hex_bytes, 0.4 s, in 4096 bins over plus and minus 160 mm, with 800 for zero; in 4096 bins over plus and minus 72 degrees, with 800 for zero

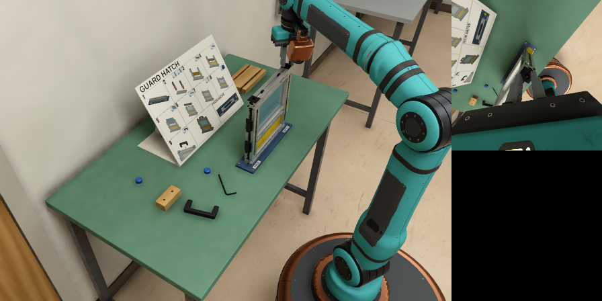R 201 691 1163, 0 100 0, 97 0 24, 19. Camera 977, 0 68 73, 100 0 0

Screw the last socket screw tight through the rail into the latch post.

8018087F7800800800FFF
